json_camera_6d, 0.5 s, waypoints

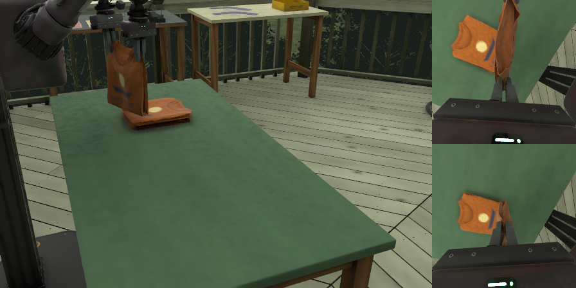R -257 -290 1516, -4 92 40, -69 26 -67, 7. L -374 -340 1617, 11 96 26, -69 27 -67, 6. Base. Camera 664, 0 -90 -43
{"right": {"position": [-0.257, -0.290, 1.516], "rotation": [0.720, 0.298, -0.627, -0.693, 0.263, -0.671], "gripper": 0.007}, "left": {"position": [-0.374, -0.340, 1.617], "rotation": [0.713, 0.105, -0.693, -0.692, 0.265, -0.672], "gripper": 0.006}, "base": [0.000, 0.000, 0.000]}

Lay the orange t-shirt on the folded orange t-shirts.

{"right": {"position": [-0.288, -0.286, 1.511], "rotation": [0.535, 0.369, -0.760, -0.843, 0.180, -0.507], "gripper": 0.005}, "left": {"position": [-0.375, -0.347, 1.635], "rotation": [0.535, 0.167, -0.828, -0.842, 0.180, -0.508], "gripper": 0.005}, "base": [0.000, 0.000, 0.000]}
